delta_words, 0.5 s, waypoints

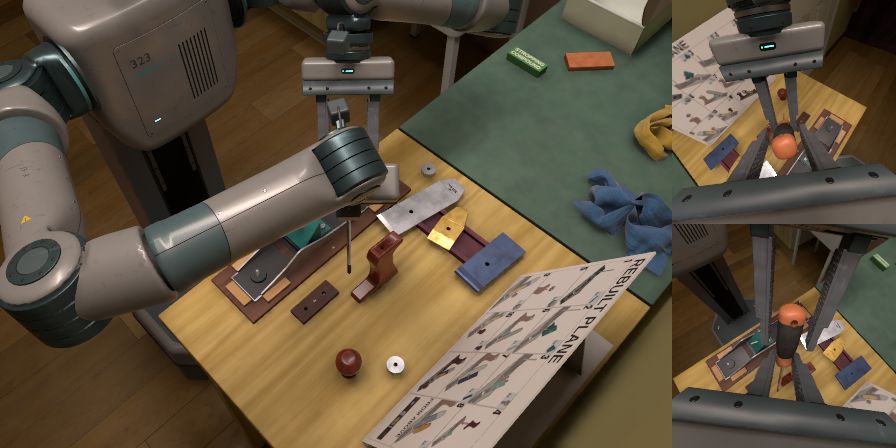R 0 747 539, 0 89 45, 100 1 -1, 29. L 1 711 569, -1 82 -57, -100 0 1, 56. Base. Camera 959, -2 83 55, 100 3 0

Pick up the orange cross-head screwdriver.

R right 0 close 29 L down 3 near 1 tipaway 0 close 55 B500500500
